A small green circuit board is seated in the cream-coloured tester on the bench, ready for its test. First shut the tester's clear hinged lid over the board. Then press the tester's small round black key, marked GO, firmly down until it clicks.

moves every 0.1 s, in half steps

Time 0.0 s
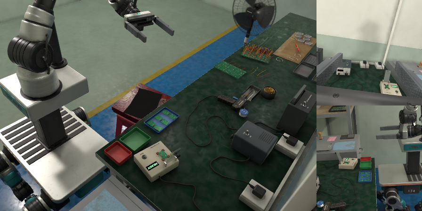C542 R510622492559507419419495441128e422556505

hold
Re508498494
Re520498485
Re531496477
Re536496471
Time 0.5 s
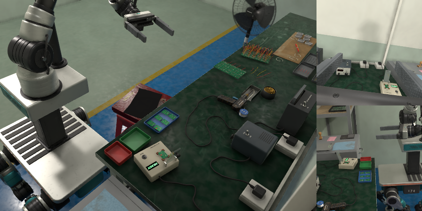C542 R510622492559507419419495441128e424556504

Re538498470
R504508476506500503500
R505518443510500507500
R506520436511500508500e509474447
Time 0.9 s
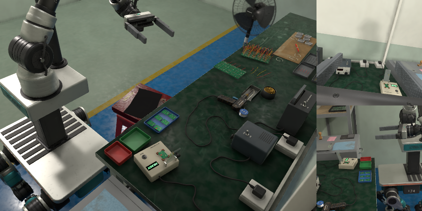C542 R510623489558509419419496441128e428555498

R502514452e513480454
R502508477e520490464
R501508479506500503495e519492466
R506520445511502508500
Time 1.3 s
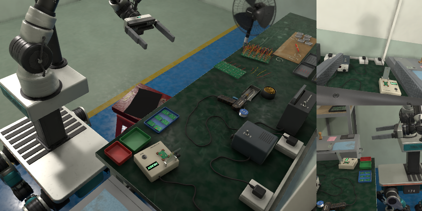C542 R510625483558514420420495441126e431552492

R509534404520502514497
R513544371526502516500
R513550357529500519497
R513552354532500519500
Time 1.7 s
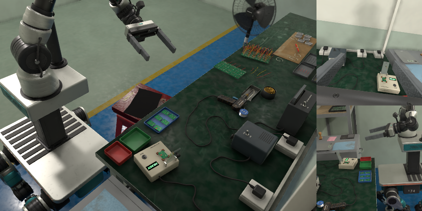C542 R512631467556527422419496441117e429547481

R513554354530500521497
R513556357532502519500
R513558357530502521497
R514560358532502519500
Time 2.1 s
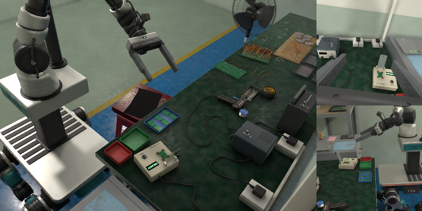C542 R515639444552545427419497441111e425542469

R514560358532500519497
R516564360532500519500
R518566362530500521497
R518568365530500521500
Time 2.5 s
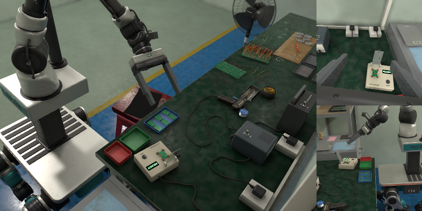C542 R517649423546561435419498441105e425541461

R521574368532500519497
R524580371530500518500
R527584382529500516500
R528580405524500515500
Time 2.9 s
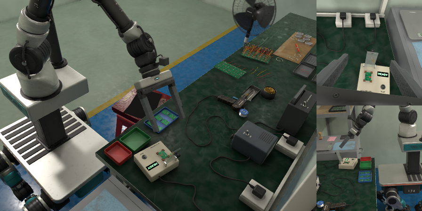C542 R521661403538575446419499441102e433545453

R524568432520500511500
R516544460513500507500
R508524480507500504497
R504508493503500500497
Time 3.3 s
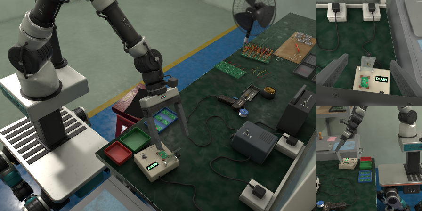C542 R524670394534581453419500441099e440549445

R501502499
R500500500500500500500
hold
hold
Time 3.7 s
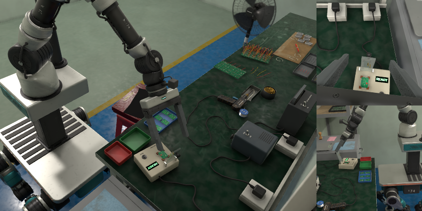C542 R524670394534582453419500441099e441549445

R500500500
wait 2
R512530484500500500460
R523556470500500500460
R526562467500500500465
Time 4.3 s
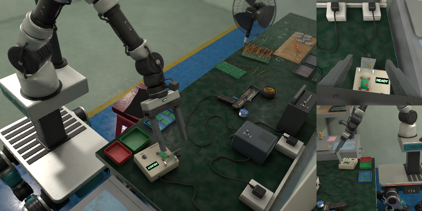C542 R525671393534582453419500441080e443551444

R521544476
hold
hold
hold
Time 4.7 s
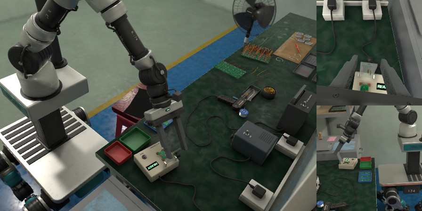C542 R528678389534582453419500441055e449555444

R500500500500500500483
hold
hold
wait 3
R495498509
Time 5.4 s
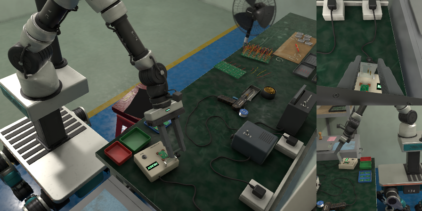C542 R528678389534582453419500441040e449555444

R489496517499500499500
R477496533
R468498544497500497500e488486553
R459508557494500497500e490488565
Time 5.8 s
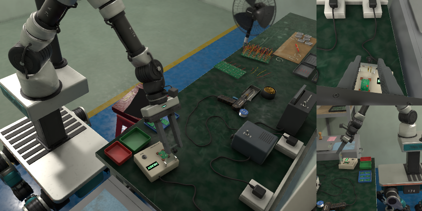C542 R525678393535581452419500441040e447553447

R455520565e494494572
R453534566494498497500e503502564
R455548562496498496500
R460558553494500497500
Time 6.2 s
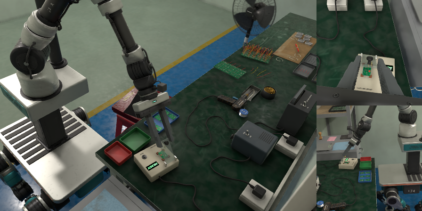C542 R518681402537579450419500441040e447553458

R468564544494500497500
R478562532
R483558523497500497500
R492546514
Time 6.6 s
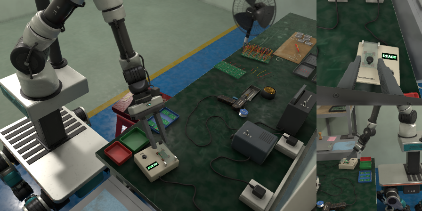C542 R514692408538576448419500441040e452557460

R495538509499500499500
R497526506
R497520503
R499514501
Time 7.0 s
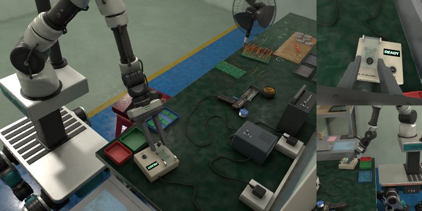C542 R513696409539576447419500441040e456560459

R499512501
R499510501500500500500
R499508501
hold
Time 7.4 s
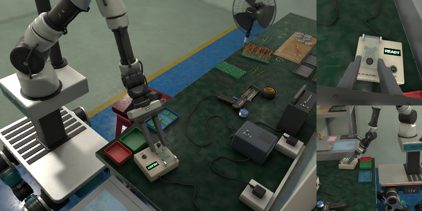C542 R513697409539575447419500441040e457561459

hold
hold
R500500500500500500500
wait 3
R500500500500500500512
hold
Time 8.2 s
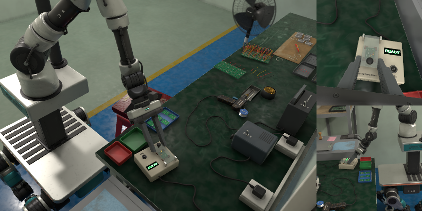C542 R513697409539575447419500441043e457561459

hold
hold
R500498500
R496486504501500501500
R493468510504500504500
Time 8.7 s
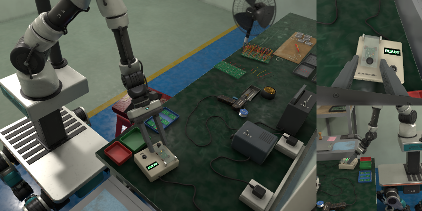C542 R513696409539575447419500441052e457561459

R480452509
R468446502503500503483
R450464480503500503500
R437488456503500503460
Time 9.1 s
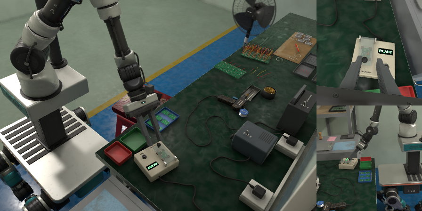C542 R508689409538577448419500441024e449554459

R441520440504500504465
R455542440506500503500
R475546454506500503500
R487540471
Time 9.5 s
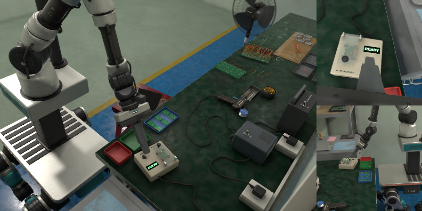C542 R501694400536579450419500441000e449555451

R494524483
R497514494501500501500
hold
R500502500
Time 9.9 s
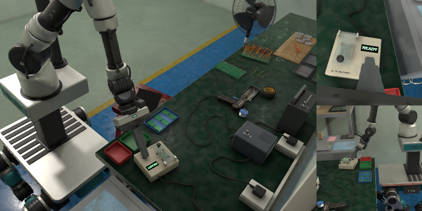C542 R501697399536579451419500441000e451557448

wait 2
R500502500
R500506500
R500510500
R500512500
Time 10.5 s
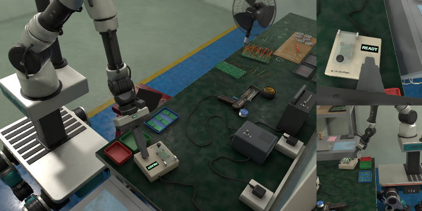C542 R501697399536580451419500441000e452557447

R500512500
R500510500
R500510500
hold
hold
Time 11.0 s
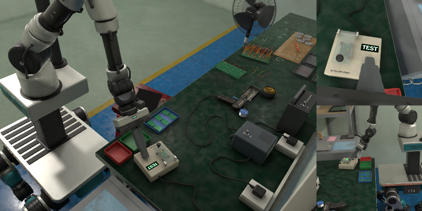C542 R501698399536579451419500441000e453558447

R499490501
R499466504501500501540
R493432510
R489402517500500500540e413436556
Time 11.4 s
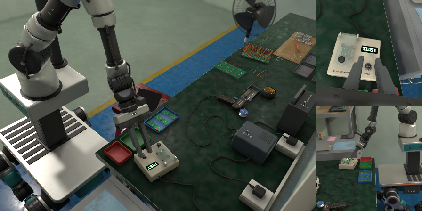C542 R501694399536579451419500441027e449555449

R483388523500500500540e395430563
R481386526500500500540
R482404524500500500540
R485428522500500500540
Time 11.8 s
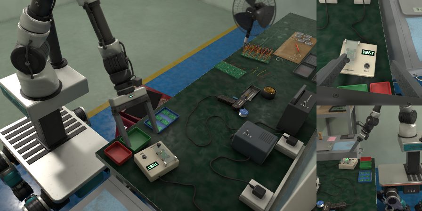C542 R498676403536579451419500441117e433545457

R490458516500500500521
R495478509
hold
hold
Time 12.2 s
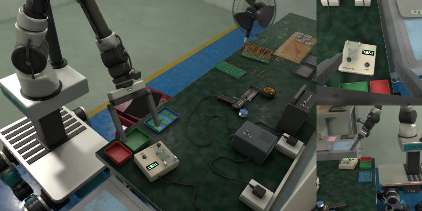C542 R497672405536579451419500441128e426542458

hold
hold
hold
hold
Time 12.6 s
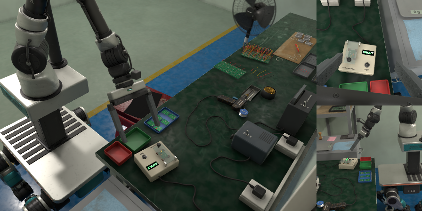C542 R497672405536579451419500441128e426542458

hold
hold
hold
hold
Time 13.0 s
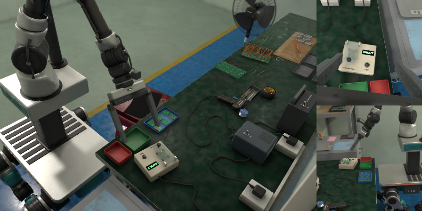C542 R497672405536579451419500441128e426542458

hold
hold
hold
hold
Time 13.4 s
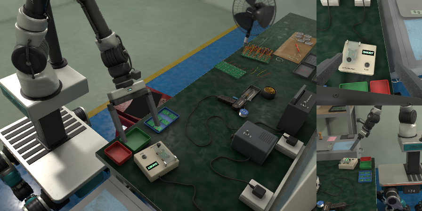C542 R497672405536579451419500441128e426542458

done
